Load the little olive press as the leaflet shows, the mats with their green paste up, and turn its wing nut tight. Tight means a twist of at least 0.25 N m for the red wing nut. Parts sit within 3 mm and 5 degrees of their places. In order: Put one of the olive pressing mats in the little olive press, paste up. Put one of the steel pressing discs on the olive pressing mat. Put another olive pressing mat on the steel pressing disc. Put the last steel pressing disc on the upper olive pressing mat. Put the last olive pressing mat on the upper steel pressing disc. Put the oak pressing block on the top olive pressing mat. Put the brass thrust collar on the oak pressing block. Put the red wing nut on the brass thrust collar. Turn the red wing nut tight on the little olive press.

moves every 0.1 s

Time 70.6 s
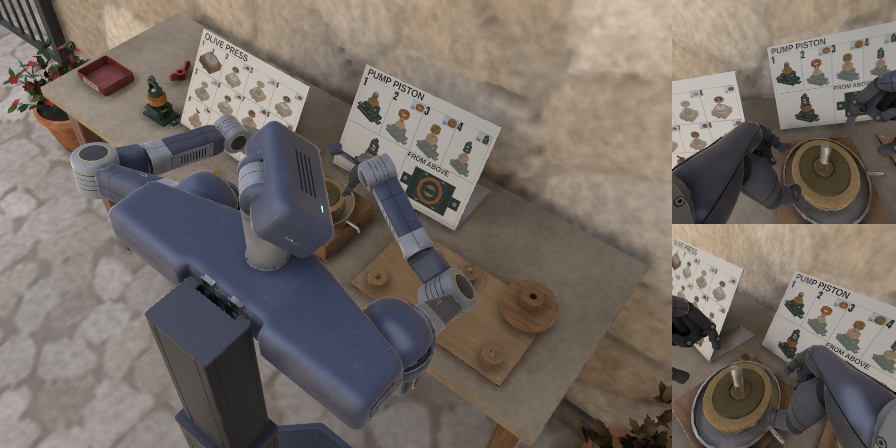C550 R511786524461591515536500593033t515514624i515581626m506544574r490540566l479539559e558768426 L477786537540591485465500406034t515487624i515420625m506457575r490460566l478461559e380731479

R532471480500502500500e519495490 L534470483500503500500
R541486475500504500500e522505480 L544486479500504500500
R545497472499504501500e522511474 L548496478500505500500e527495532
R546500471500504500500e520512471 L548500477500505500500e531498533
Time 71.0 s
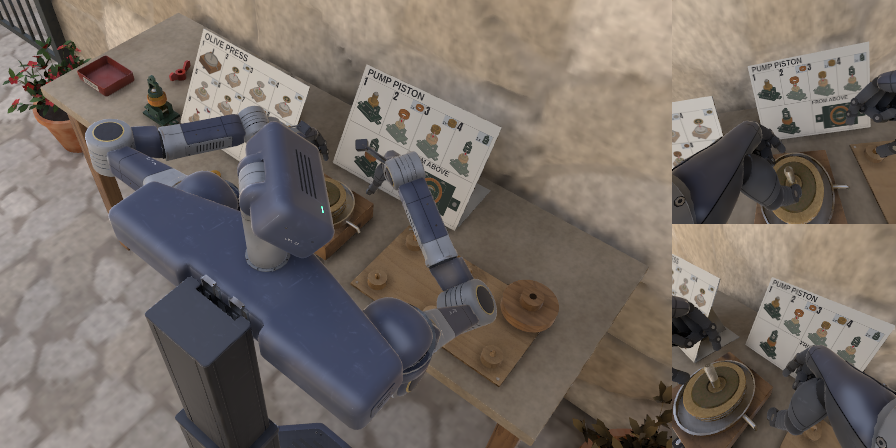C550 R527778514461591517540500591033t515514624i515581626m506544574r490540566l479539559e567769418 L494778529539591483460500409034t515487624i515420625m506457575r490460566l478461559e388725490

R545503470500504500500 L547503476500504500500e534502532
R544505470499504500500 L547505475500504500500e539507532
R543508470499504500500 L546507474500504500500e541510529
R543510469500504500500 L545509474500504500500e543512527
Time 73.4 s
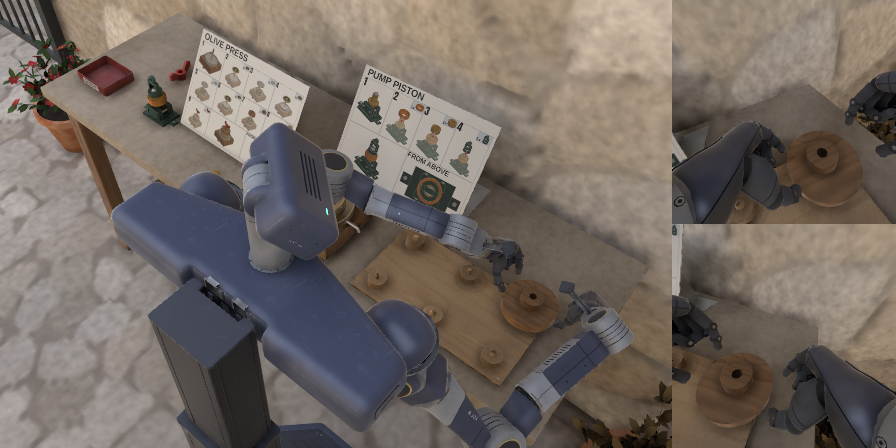C550 R630808441469590529569501573033t515514624i515581626m506544574r490540566l479539559e571786360 L604808466530591471431500428034t515487624i515420625m506457575r490460566l478461559e496747489

hold
hold
L499499500
hold
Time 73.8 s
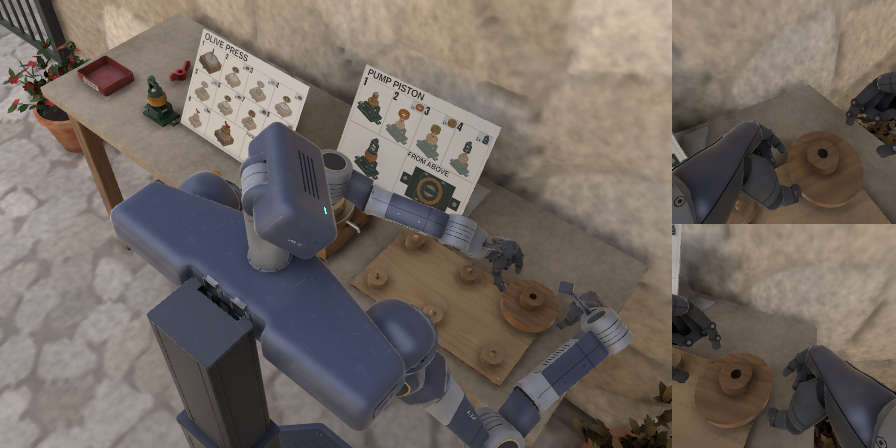C550 R630808441470591529569500572033t515514624i515581626m506544574r490540566l479539559e571786360 L604808466531591471431500428034t515487624i515420625m506457575r490460566l478461559e496747489

hold
hold
R497498501
R496498502 L497499501
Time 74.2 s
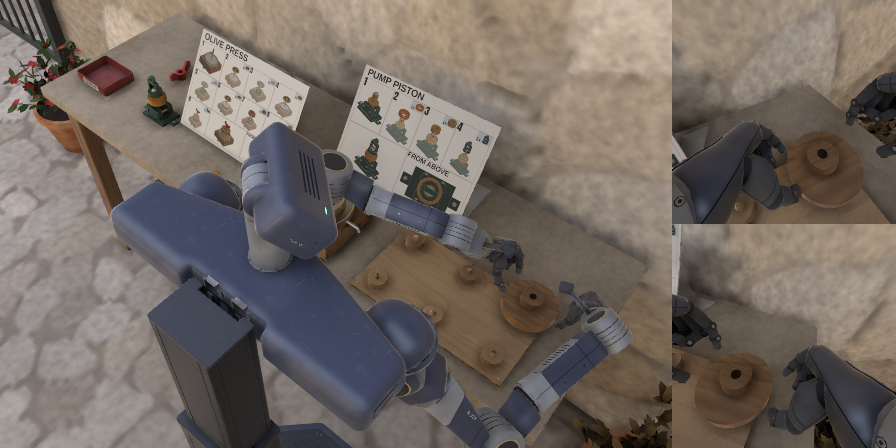C550 R630808441470591529569500572033t515514624i515581626m506544574r490540566l479539559e571786360 L604808466531591471431500428034t515487624i515420625m506457575r490460566l478461559e496747489

L497499502
L497500501
hold
hold
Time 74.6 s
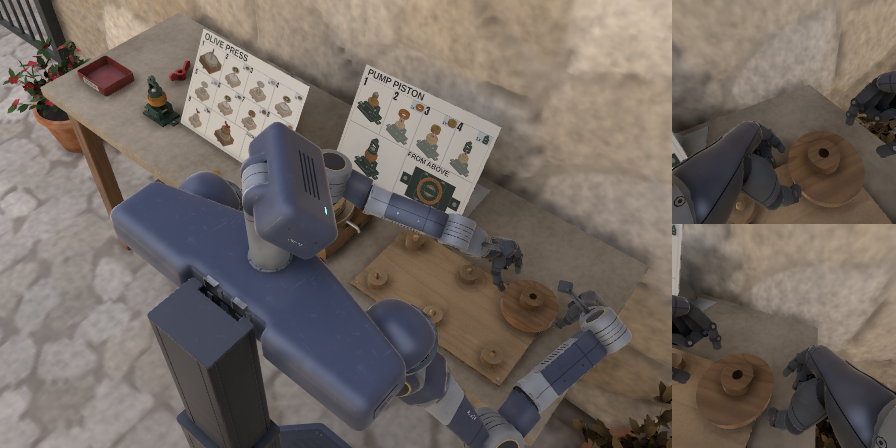C550 R630808441470591529569500572033t515514624i515581626m506544574r490540566l479539559e571787360 L603808467531591471431500428034t515487624i515420625m506457575r490460566l478461559e496747490

R498506501t500503501i500497500 L498506502t500497500i500503500
R497514503t500504500 L497513503t500496500i501504500r500500499
R496520503t501512499i501489499m500500498r500500498l500500499 L496520503t500486498i501513498m500500497r500500498l501500499
R497522503t500503500i500496500m500500501r500500501l500500501 L497522502500499500500t500498500i500503500m500500499r500499500l501500500
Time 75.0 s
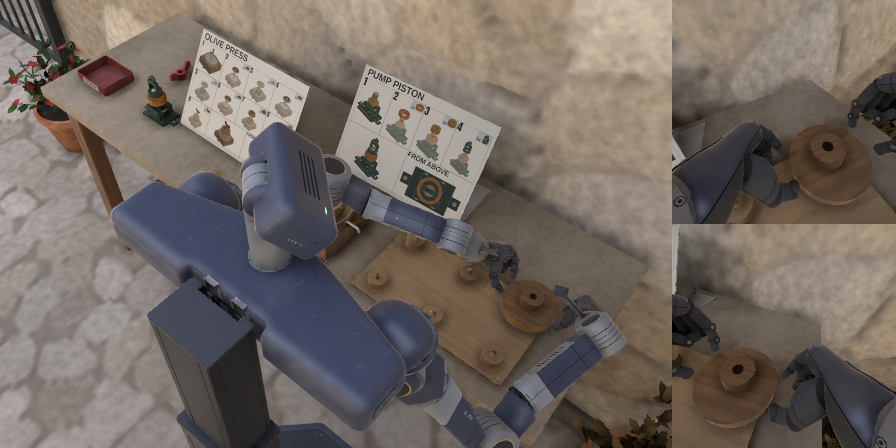C550 R629813442469591529569500572025t515519624i515576625m506544573r490540565l479539559e569788361 L603813468531591471431500428025t515481624i516426625m506457574r490460565l479461559e495750489

R498523501t500498500i500501500m500500501r500500501l500500501 L498524501i500498500m500500501r500500501l500500501e503511492
R499522500 L499522499r500500501e503508492
R499519499500500500500i500502500 L498519499i500498500m500500501
R498515500 L499514500
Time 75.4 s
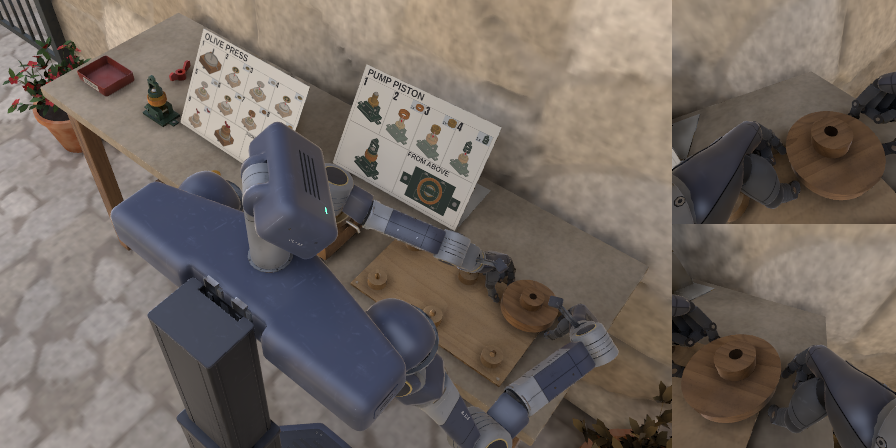C550 R629824443469590529569500572027t515518624i515576625m506544574r490540566l479539560e567790362 L603824468531591471431500427027t515483624i516424625m506457574r490460566l478461560e496755486

R496507503 L501508497
R494501505 L503501495
R493499505 L504499494
R493498505 L504498495
